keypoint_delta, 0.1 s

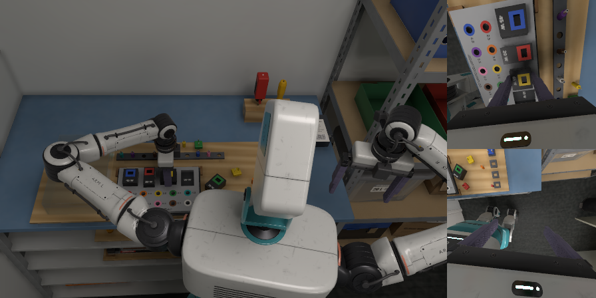R 403 818 533, 0 100 0, 99 0 -16, 128. L -120 1122 770, 0 100 0, -7 0 100, 53. Base. Camera 2030, 5 78 62, 100 -7 0

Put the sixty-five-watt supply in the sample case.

R500500500 L500501500499500515501500485 B500500500
